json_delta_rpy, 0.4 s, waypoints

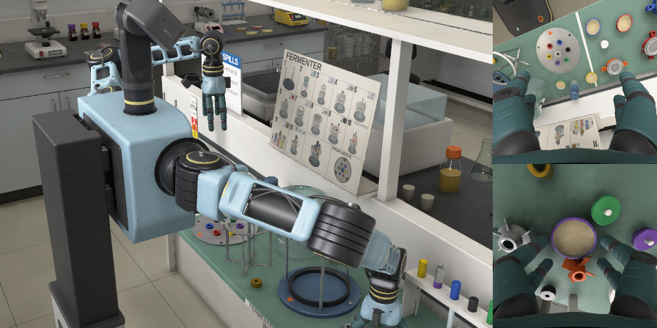R 420 -372 19, 0 0 -100, 53 -85 0, 65, tips 19 -41 131, 19 41 131, -19 41 131, -19 -41 131. L 407 352 329, 0 0 -100, 34 94 0, 112, tips 19 66 131, 19 -66 131, -19 -66 131, -19 66 131. Base. Camera -363 -1133 925, 47 79 -41, 86 -51 0

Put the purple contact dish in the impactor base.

{"right": {"position": {"x": -0.1, "y": -0.4, "z": -1.5}, "rotation": {"roll": 0.0, "pitch": -0.1, "yaw": 0.0}, "grip": 0.49, "thumb": {"thumb_x": 0.0, "thumb_y": 6.0, "thumb_z": 0.0}, "index": {"index_x": 0.0, "index_y": -5.0, "index_z": 0.0}, "middle": {"middle_x": 0.0, "middle_y": -5.0, "middle_z": 0.0}, "ring": {"ring_x": 0.0, "ring_y": 5.0, "ring_z": 0.0}}, "left": {"position": {"x": -0.1, "y": 0.0, "z": 0.1}, "rotation": {"roll": -0.1, "pitch": 0.0, "yaw": 0.0}}, "base": {"forward": -0.1, "left": 0.2, "turn_left": 0.0}}
